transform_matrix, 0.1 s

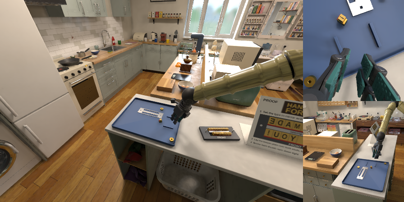R 683 -162 969, 27 15 -95, 51 -86 1, 24. Base. Camera 138 -1 1508, 81 0 -59, -1 -100 0
matrix: 0.819 0.509 0.266 0.683 0.486 -0.861 0.150 -0.162 0.306 0.006 -0.952 0.969; gripper: 0.024
base: 0.000 0.000 0.000

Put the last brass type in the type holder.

matrix: 0.854 0.392 0.343 0.706 0.365 -0.920 0.143 -0.125 0.372 0.003 -0.928 0.971
